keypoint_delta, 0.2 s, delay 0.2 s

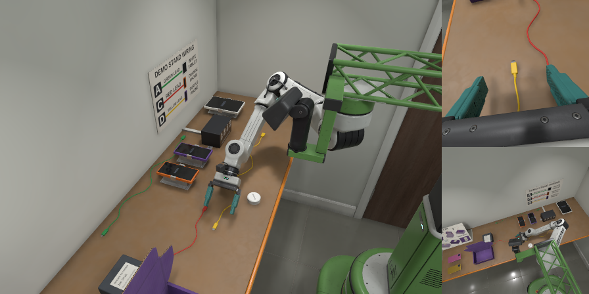R -11 865 764, -30 62 -73, -93 -1 38, 94. Base. Camera 1740, 0 61 79, 100 1 0

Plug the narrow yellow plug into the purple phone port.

R496504490464499515538501485 B500500500
